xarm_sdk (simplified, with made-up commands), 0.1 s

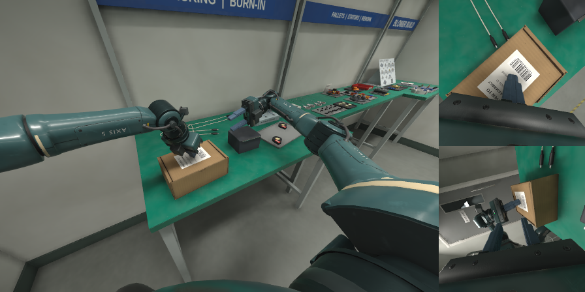R 533 -329 173, -9 96 -26, 2 -26 -96, 40. L 519 -153 99, 29 -35 -89, -77 -64 0, 0. Base. Head -28 36. Camera 107 -41 430, 72 -39 -58, -47 -88 0
right.set_servo_cartesian([533.3, -328.6, 173.4, -105.2, 0.5, 5.3])
right.set_gripper_position(307)
left.set_servo_cartesian([518.7, -152.6, 99.5, -179.8, -27.0, -50.0])
left.set_gripper_position(0)
base.move(0.0, 0.0, 0.0)
head.move(-28.3, 35.5)

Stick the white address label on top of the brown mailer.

right.set_servo_cartesian([533.7, -328.7, 174.0, -105.2, 0.6, 5.3])
left.set_servo_cartesian([518.6, -152.3, 99.8, -179.7, -27.0, -50.1])
head.move(-28.2, 35.5)
